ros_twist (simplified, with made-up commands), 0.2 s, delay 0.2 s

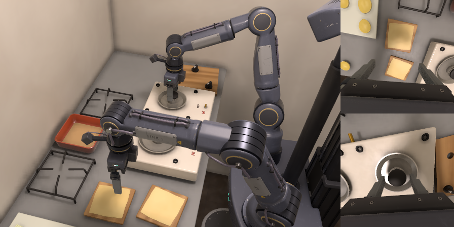R 440 -284 110, 0 0 -100, -17 -98 0, 62. L 525 202 190, 0 0 -100, 0 -100 0, 110. Base. Camera 331 791 1008, 8 -72 -68, -99 -14 3

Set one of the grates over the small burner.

right_twist: {linear: {x: 0.087, y: 0.007, z: 0.080}, angular: {x: -0.02, y: -0.09, z: 0.17}}
right_gripper: {position: 0.062}
left_twist: {linear: {x: -0.002, y: 0.000, z: 0.001}, angular: {x: 0.00, y: 0.00, z: 0.00}}
left_gripper: {position: 0.110}
cmd_vel: {linear: {x: 0.000, y: 0.000}, angular: {z: 0.00}}
